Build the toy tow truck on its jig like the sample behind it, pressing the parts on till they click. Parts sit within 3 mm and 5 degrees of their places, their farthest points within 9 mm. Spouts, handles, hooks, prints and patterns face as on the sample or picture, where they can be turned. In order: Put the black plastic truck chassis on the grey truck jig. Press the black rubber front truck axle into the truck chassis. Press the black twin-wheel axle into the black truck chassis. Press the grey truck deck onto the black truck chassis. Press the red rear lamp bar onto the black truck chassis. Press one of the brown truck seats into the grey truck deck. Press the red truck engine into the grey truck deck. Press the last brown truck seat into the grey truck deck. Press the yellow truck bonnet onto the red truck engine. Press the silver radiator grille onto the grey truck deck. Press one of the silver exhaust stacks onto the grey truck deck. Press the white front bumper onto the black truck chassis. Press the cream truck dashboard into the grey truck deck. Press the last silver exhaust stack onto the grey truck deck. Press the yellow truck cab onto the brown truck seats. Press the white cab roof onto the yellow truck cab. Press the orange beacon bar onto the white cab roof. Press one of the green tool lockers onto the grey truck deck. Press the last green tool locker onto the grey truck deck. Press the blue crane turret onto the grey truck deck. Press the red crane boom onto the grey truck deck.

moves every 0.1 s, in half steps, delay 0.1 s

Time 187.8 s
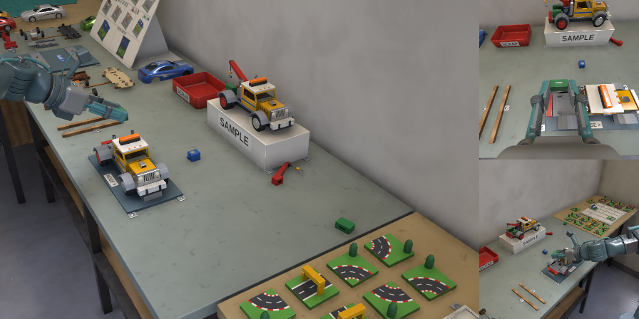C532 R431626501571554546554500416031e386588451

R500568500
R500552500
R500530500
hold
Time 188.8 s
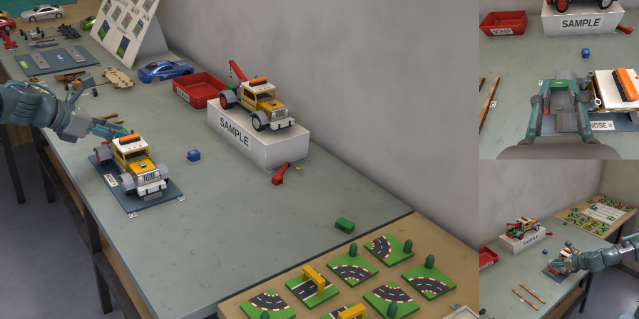C532 R431639501571554546554500416031e386599452

R501506503
R500506500
R500508500
R500510500
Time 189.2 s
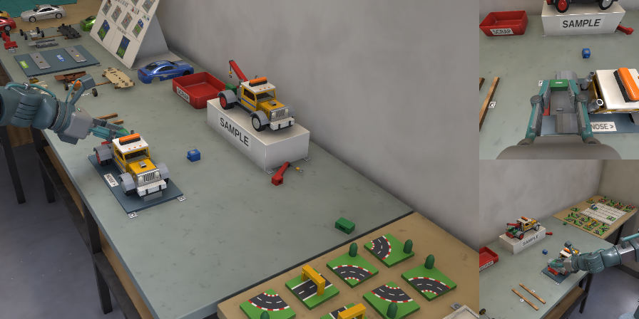C532 R431639501571553546554500416031e386600452

R500512500
R500510500
hold
hold
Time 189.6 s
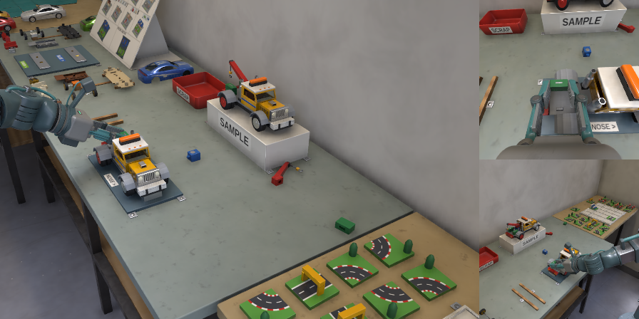C532 R431641501571553546554500416031e386601452

R500508500
R500514500
R500520500
R500524500
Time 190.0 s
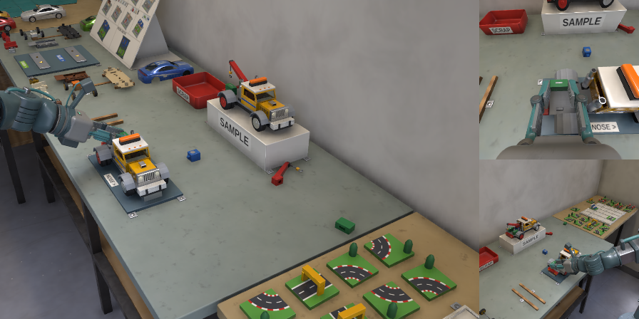C532 R431641501572552546554500416031e386601452

hold
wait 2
R501512498498500504500
R501502498499500502510
R501500498499500502505
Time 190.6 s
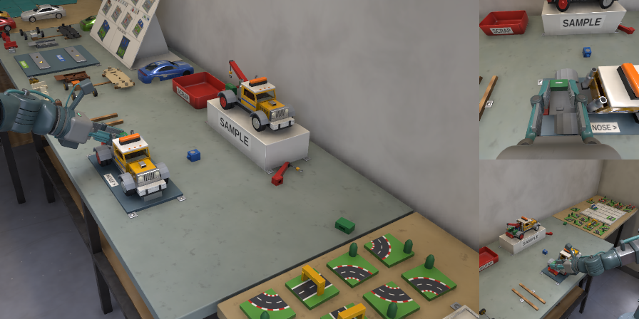C532 R431641501572551547554500416031e386602452

hold
R499500502500500500500
R499498502
R500488500
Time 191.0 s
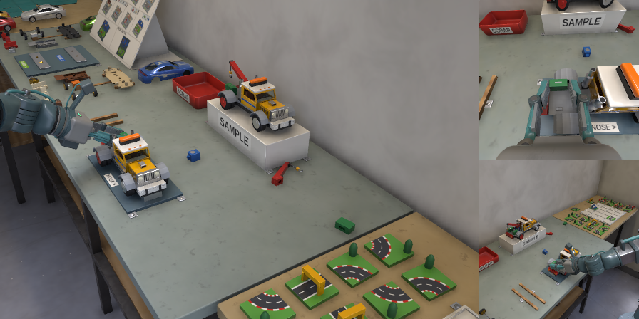C532 R431642501572552547554500416036e386602452

R500472500
R500446500
R503424499500500500509
R506416496499500502500
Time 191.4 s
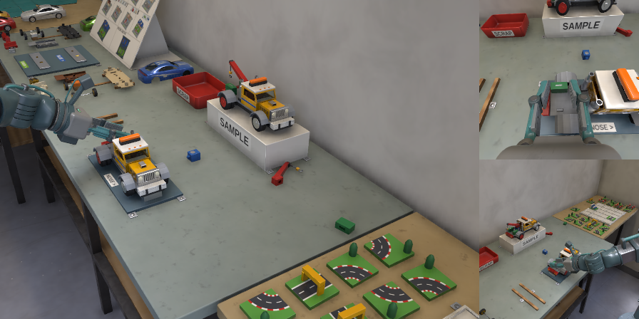C532 R431638501572551547554500416036e386599452

R518422491496500503500
R541442479492498507500
R566464467488498512500
R598484451483496516500
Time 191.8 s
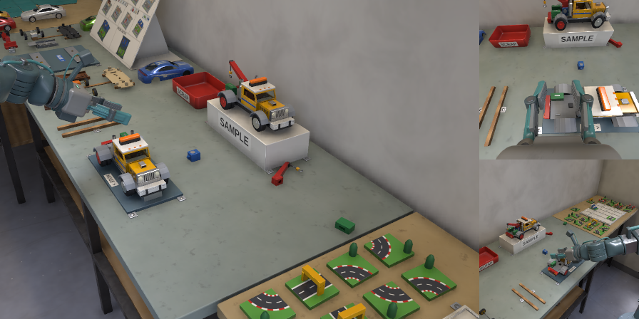C532 R433625500571554546554499416045e388587450

R622494438479496521500
R637496430477494525500
R643496426475494526500
R646496425475492526500
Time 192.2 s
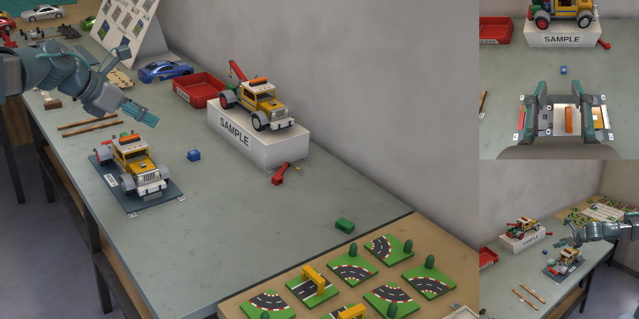C532 R452622490563566540556497417045e407579445

R648498426474492527500
R649498424476492528500
R648498426476492528500
R648498426476492528500
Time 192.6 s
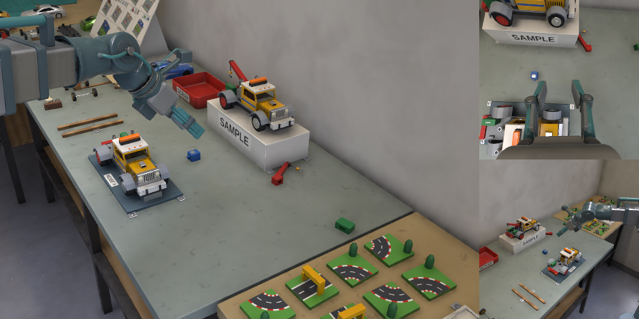C532 R477622478550581532561494421045e434572440

R648498426476492528500
R649500424476492526500
R649506424476492526500
R649522424477492529500
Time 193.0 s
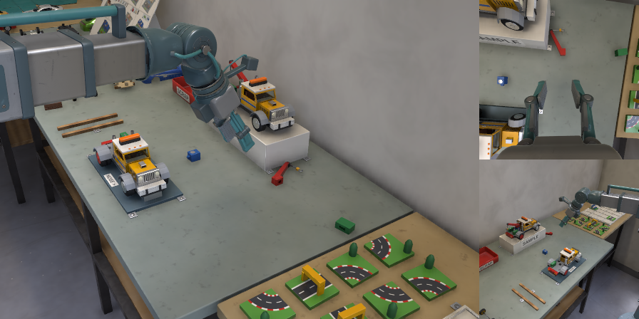C532 R502622465534591522565494425045e464568436

R649542427477490529500
R649568427477490529500
R647588428477490529500
R634596431481492526500
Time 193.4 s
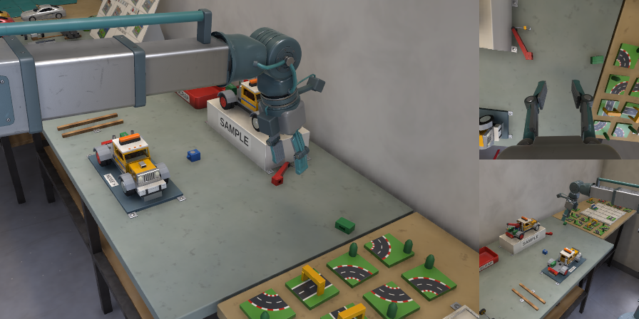C532 R527628453517598512570496429045e496570433

R618594438483494523500
R588574455487496518500
R558552470490496513500
R532528484495498506500
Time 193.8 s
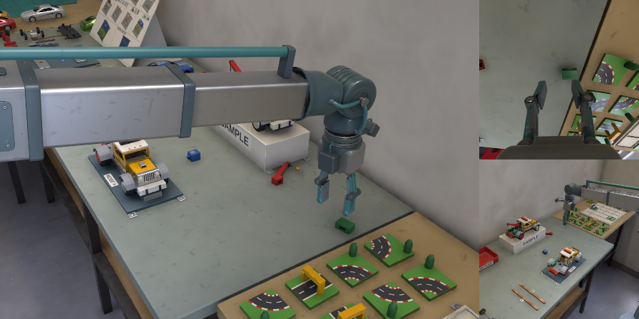C532 R549644442501600501574500432045e527584430

hold
R504504497
hold
hold
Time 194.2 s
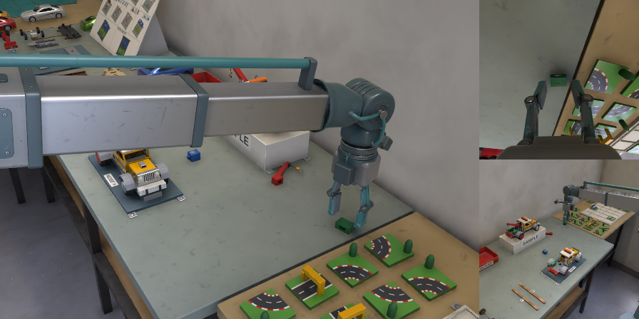C532 R551646440499600500574500433045e529586430

R499510502
R500518504501500498500
R500526504
R501528503501500498460
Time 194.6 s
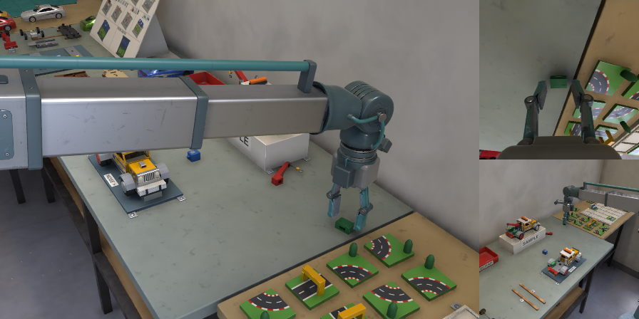C532 R551648441500600500574500433045e529587430

R500522500500502500460
R500512500500502500460
R500506500500500500461
R500502500
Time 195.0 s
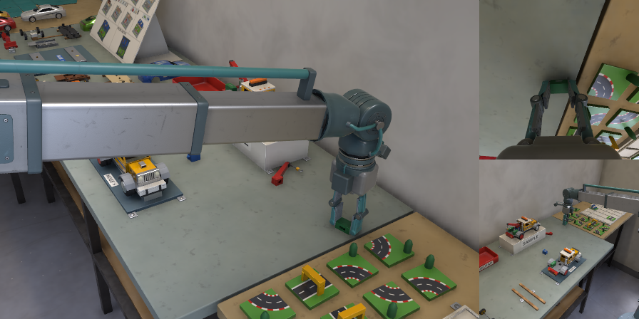C532 R551651441500600500574500432032e529590430

hold
hold
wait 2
R500492500
R496482500500502500500
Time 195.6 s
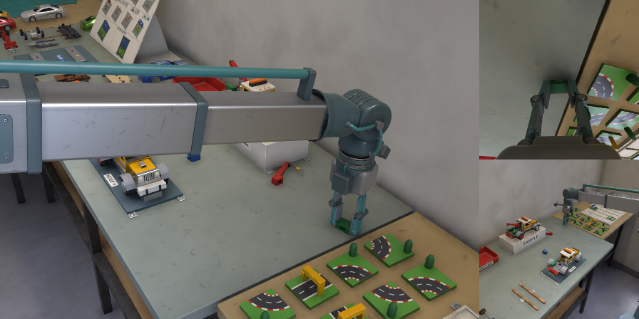C532 R551651441500600500574500433031e529590430

R480476504500512500500
R458478509500526500500
R423486517500546500500
R394494523500566500500
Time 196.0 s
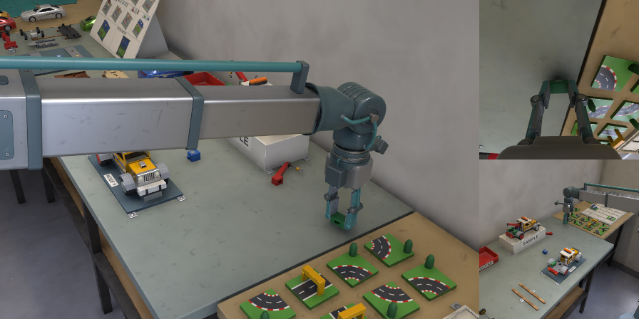C532 R547648441500600500568500427031e526587430

R368498526500580500500
R360500529500586500500
R373500526500578500500
R397500522500564500500
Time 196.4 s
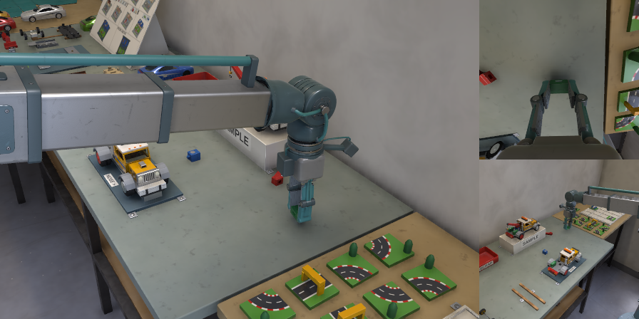C532 R526648446501600500530500404031e507586433

R434502513500542500500
R463506507500524500500
R485514504
R495520502
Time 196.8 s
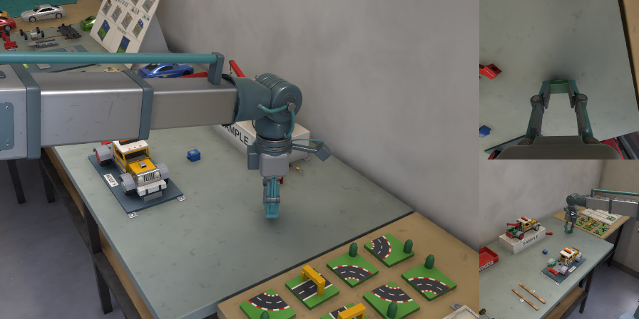C532 R515648448501600500506500400031e494586435

R499520502
R500514500
R500508500
R500506500
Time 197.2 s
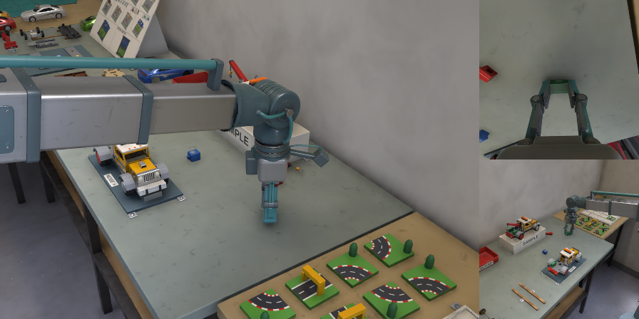C532 R514651448501600500505499400031e494589435

hold
hold
R501502498
R501502498500500500510
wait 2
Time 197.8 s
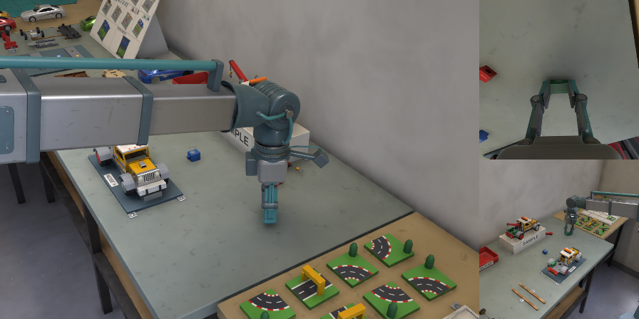C532 R514651448501600500505500400031e494589435

hold
R498496499
R500488500
R500474500
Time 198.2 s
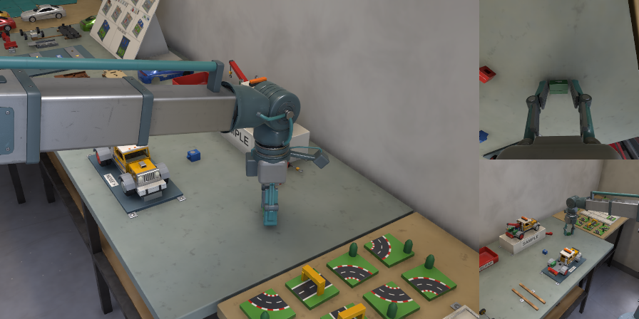C532 R515652448501600500505500400041e494589435

R500458500499492497500
R498448499498482495504
R496456498497462488500
R496472500498442481500
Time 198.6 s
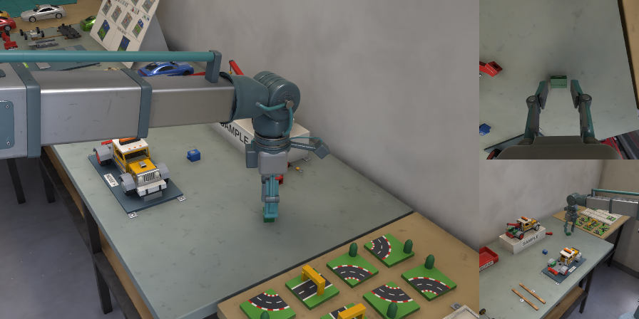C532 R515646448502600499509499400041e493584435

R496488500494422475500
R496496500489408471500
R496500500484402468500
R496500500479400466500
